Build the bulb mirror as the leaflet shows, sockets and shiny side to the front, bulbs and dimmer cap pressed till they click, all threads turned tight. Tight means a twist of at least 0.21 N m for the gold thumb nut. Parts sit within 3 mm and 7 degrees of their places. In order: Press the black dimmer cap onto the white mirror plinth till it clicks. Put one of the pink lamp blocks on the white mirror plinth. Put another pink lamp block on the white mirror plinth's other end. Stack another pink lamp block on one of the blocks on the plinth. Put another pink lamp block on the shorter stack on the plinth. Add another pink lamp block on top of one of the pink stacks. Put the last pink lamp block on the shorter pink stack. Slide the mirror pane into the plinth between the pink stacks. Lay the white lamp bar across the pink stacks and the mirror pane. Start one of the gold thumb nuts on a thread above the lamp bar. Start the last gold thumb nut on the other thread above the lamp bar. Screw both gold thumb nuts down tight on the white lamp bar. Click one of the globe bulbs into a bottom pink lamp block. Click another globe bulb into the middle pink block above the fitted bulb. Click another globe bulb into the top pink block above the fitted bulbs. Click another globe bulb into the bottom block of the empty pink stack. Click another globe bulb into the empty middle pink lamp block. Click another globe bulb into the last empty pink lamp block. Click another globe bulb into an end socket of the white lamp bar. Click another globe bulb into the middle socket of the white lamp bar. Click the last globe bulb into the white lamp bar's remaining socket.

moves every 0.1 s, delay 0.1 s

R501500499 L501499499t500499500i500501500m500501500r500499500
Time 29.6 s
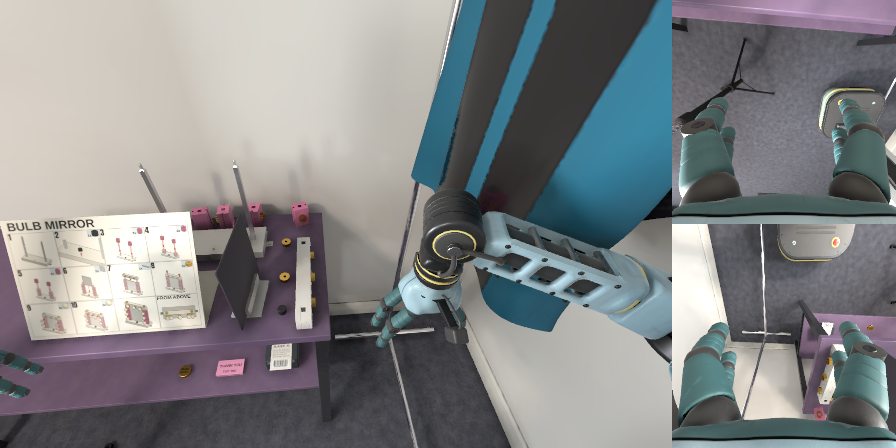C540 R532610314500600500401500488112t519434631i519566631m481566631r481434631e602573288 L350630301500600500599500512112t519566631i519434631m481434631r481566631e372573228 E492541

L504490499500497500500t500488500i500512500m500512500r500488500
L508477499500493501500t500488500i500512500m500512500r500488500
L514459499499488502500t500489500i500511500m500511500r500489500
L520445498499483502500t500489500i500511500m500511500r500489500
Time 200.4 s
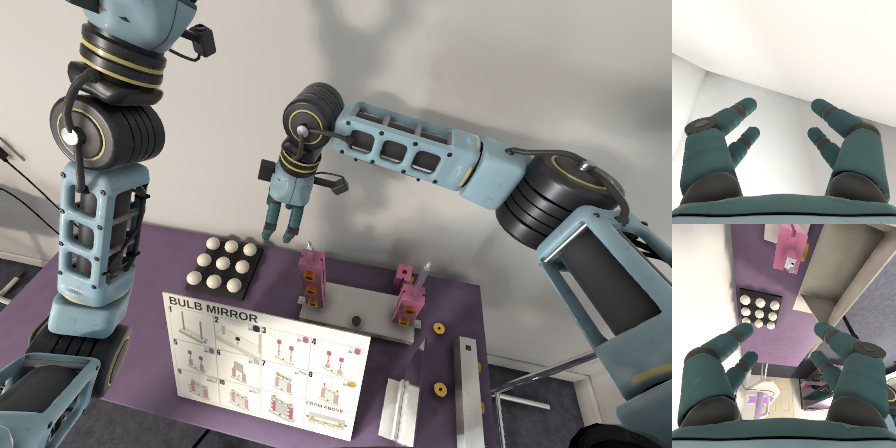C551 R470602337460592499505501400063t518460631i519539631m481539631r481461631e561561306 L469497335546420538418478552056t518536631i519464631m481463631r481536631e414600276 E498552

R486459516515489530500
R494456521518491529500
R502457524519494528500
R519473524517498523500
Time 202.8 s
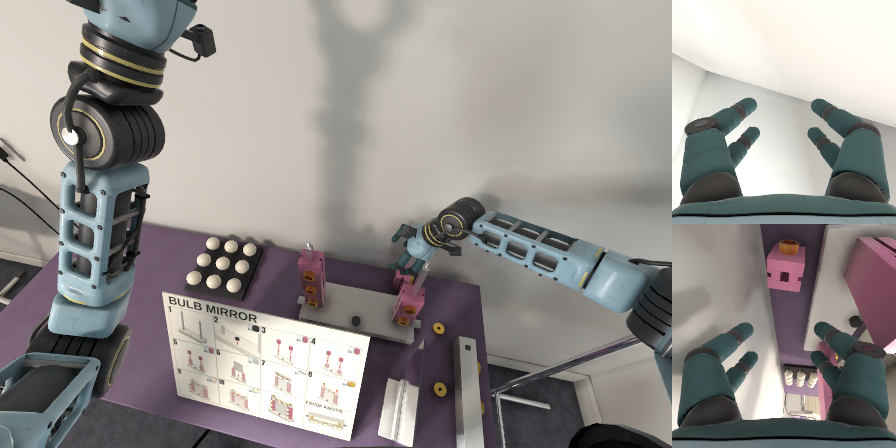C551 R541659349467592521474512404063t518460631i519539631m481539631r481461631e601582278 L469497335546420538418478552056t518536631i519464631m481463631r481536631e413600276 E498552

R524529497499507493500
R514516499
R506506498500502498500
hold
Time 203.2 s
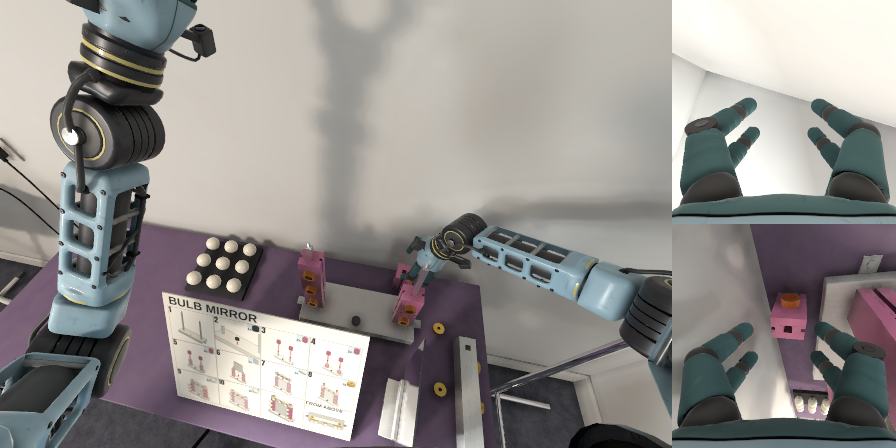C551 R551670348477595521467513407063t518460631i519539631m481539631r481461631e600584278 L469497335546420538418478552056t518536631i519464631m481463631r481536631e413600276 E498552

R500499499
hold
hold
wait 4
R496508499500501500500
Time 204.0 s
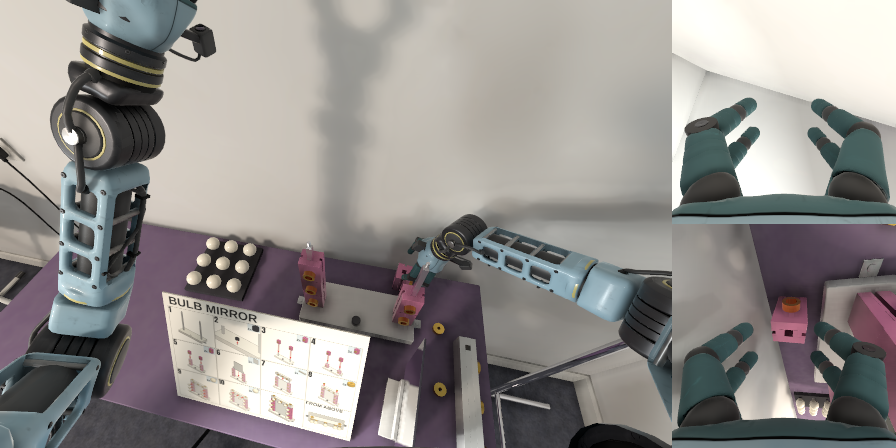C551 R552671348478595521466513407063t518460631i519539631m481539631r481461631e600584278 L469497335546420538418478552056t518536631i519464631m481463631r481536631e413600276 E498552

R492517500501502499500
R490525500
R490526501501502500500
R491524501
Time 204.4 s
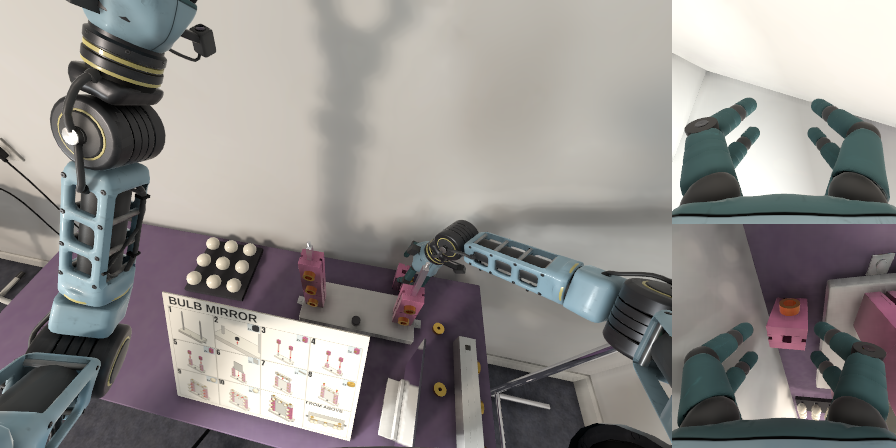C551 R549677349479595522465514407063t518460631i519539631m481539631r481461631e597587279 L469497335546420538418478552056t518536631i519464631m481463631r481536631e413600276 E498552

R493521501
R496514500
hold
hold
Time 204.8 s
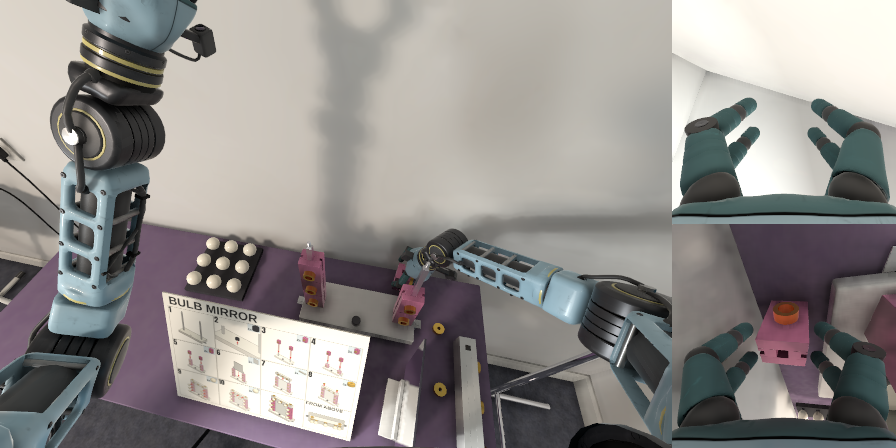C551 R547683349478595522464513408063t518460631i519539631m481539631r481461631e591591280 L469497335546420538418478552056t518536631i519464631m481463631r481536631e413600276 E498552

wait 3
R499499499
hold
R498499499
hold
hold
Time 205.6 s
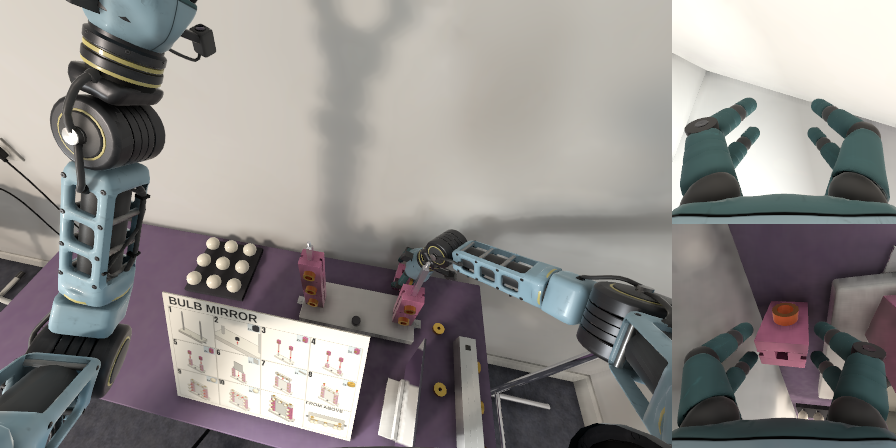C551 R547684349479595523463514408063t518460631i519539631m481539631r481461631e591591280 L469497335546420538418478552056t518536631i519464631m481463631r481536631e413600276 E498552

hold
Rt500505500i500495500m500495500r500506500
hold
Rt500505500i500495500m500495500
Rt500505500i500495500m500495500r500505500
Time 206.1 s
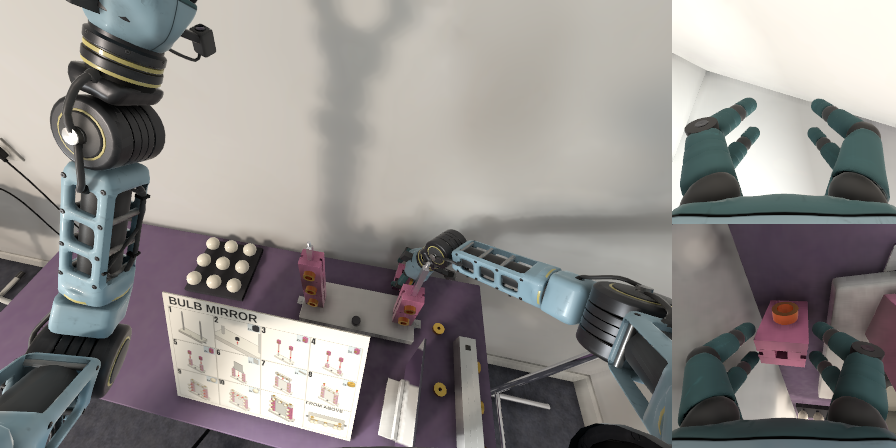C551 R547684349479595523464514408056t518464631i519536631m481536631r481464631e591591280 L469497335546420538418478552056t518536631i519464631m481463631r481536631e413600276 E498552

Rt500505500i500495500m500495500r500505500
Rt500505500i500495500m500495500
Rt500500501i500499500m500499500r500500501
Rt500508499i500487498m500487498r500512498
Rt500516496i500475493m500475493r500525493
Rt500523493i500466488m500466488r500534488
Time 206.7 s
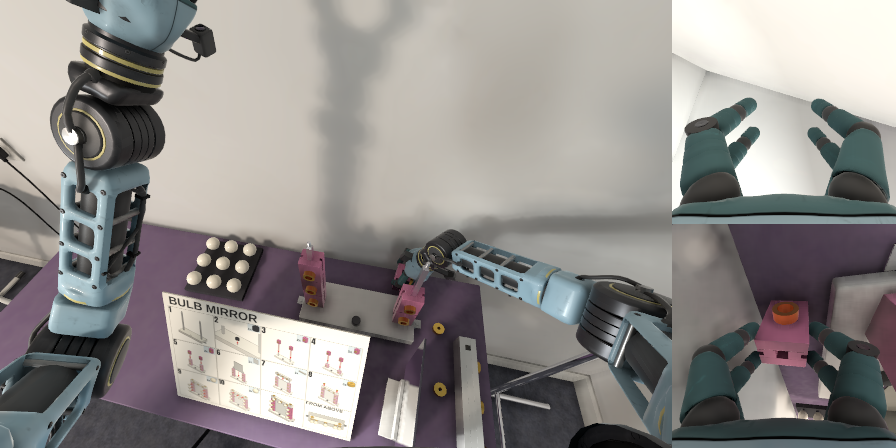C551 R547684349479595523464514408047t518469631i519532631m481532631r481468631e591591280 L469497335546420538418478552056t518536631i519464631m481463631r481536631e413600276 E498552

hold
Rt500521494
Rt500520494r500531489
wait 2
R500486499e505491502
R500472499
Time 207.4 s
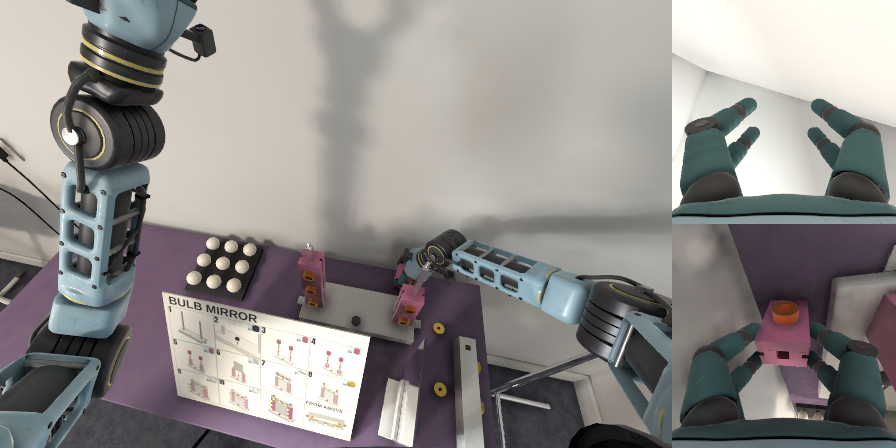C551 R547684349479595522464514408044t518470630i519531631m481531631r481471631e591591280 L469497335546420538418478552056t518536631i519464631m481463631r481536631e413600276 E498552

R500457500
R501451498
R507450494499500501500
R516453488498500503500
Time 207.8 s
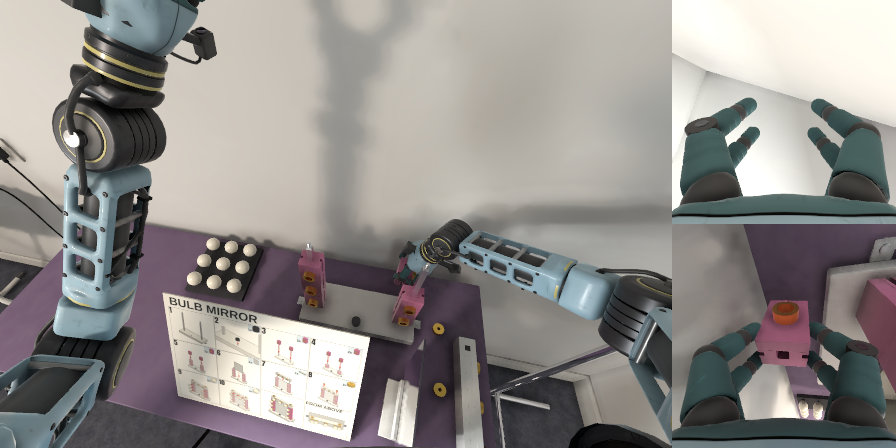C551 R547673349479595523463514408044t518471630i519531631m481531631r481471631e597586279 L469497335546420538418477552056t518536631i519464631m481463631r481536631e415601275 E498552

R525458483498500504500
R531462478497499506500
R534465476497499506500
R534465476497500506500
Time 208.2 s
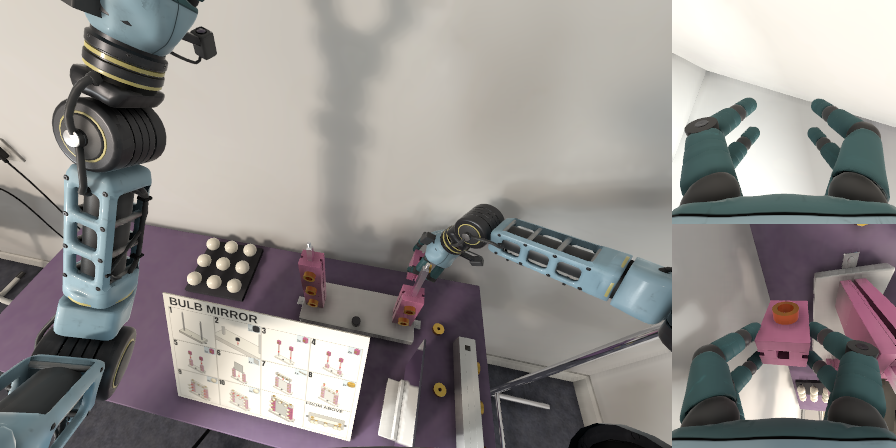C551 R553659345476595521463511408044t518471630i519531631m481531631r481471631e608578273 L469497335546420538418477552056t518536631i519464631m481463631r481536631e415601275 E498552

R529459479497503505500
R522452483496508504500
R511442490495514501500
R501434497495519498500
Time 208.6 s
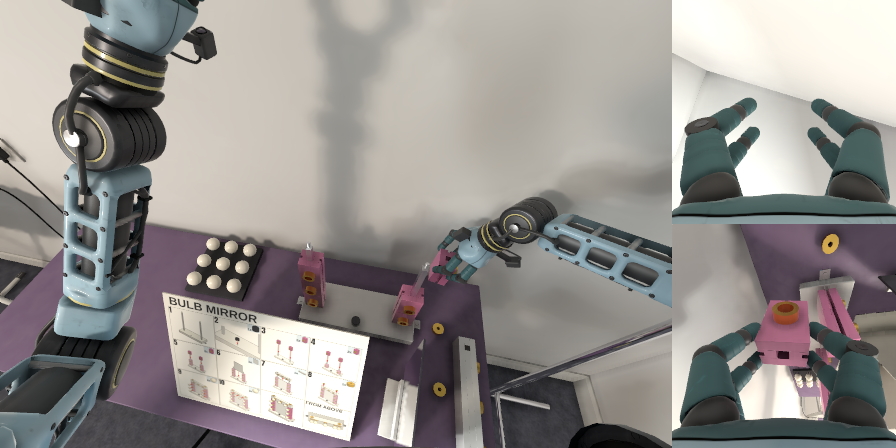C551 R564644337470593519459505409044t518471630i519531631m481531631r481471631e616568263 L469497335546420538418477552056t518536631i519464631m481463631r481536631e414601276 E498552

R493429502495523495500
R489428505496526495500
R483433508497529495500
R477440511498531495500
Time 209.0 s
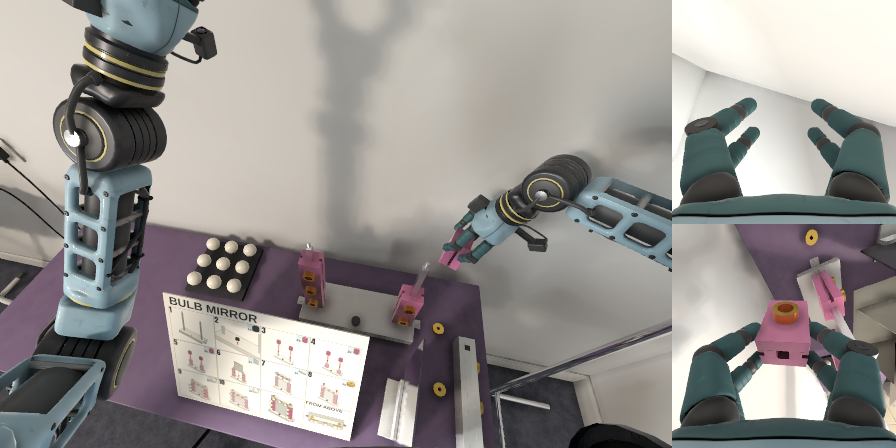C551 R564621337478596520438502422044t518471630i519531631m481531631r481471631e618562262 L469497335546420538418478552056t518536631i519464631m481463631r481536631e415601276 E498552

R469452516499533495500e477500543
R463464519500533495500
R457478523501533495500
R454487524502532495500
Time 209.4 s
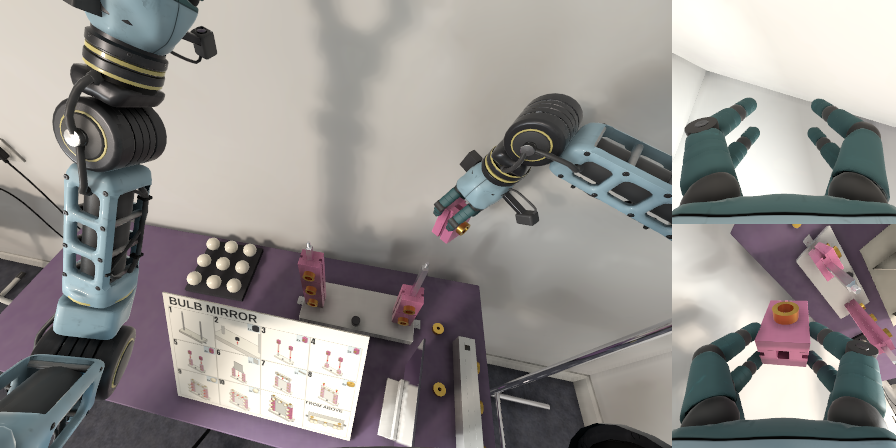C551 R555604342493597524413506451044t518471630i519531631m481531631r481471631e612561275 L469497335546420538418478552056t518536631i519464631m481463631r481536631e414601276 E498552

R453494523503531496500
R457497521504528496500
R464499516504522497500
R474499512504516498500
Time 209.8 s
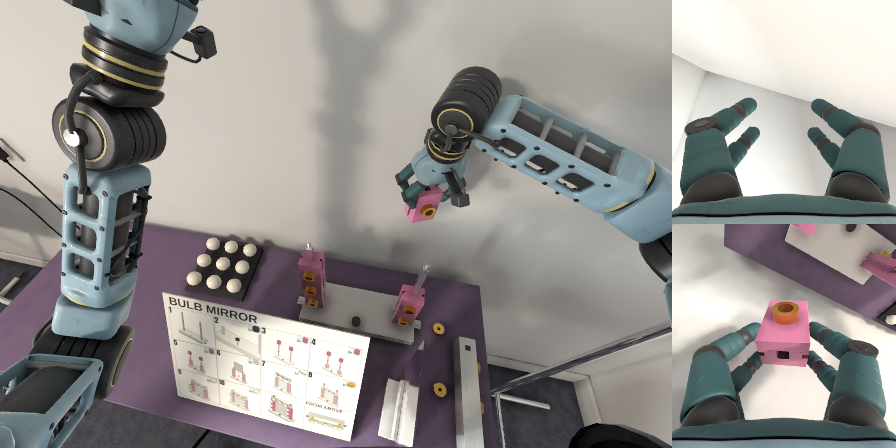C551 R541601351508596526402512486044t518471630i519531631m481531631r481471631e597563291 L469497335546420538418478552056t518536631i519464631m481463631r481536631e414601275 E498552

R485500507503510499500
hold
R499499500
hold
